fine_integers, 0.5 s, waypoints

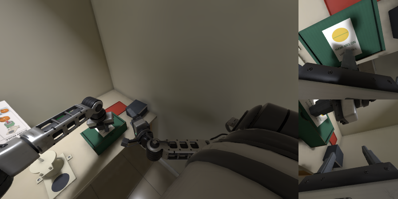R 434 -188 173, 99 -9 -12, 12 -1 99, 80. L 508 -65 91, 11 -5 -99, -37 -93 1, 0. Base. Head -38 40. Camera 107 -52 580, 60 -47 -64, -61 -79 0
43362,-18784,17306,13423,12280,10855,7996,50750,-6454,9087,30518,-5844,1809,0,0,0,0,-6619,6980

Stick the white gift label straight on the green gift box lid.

43385,-18758,17230,13442,12265,10846,7996,50670,-6215,11081,30404,-6005,1744,800,-7,2,-5,-6615,6983
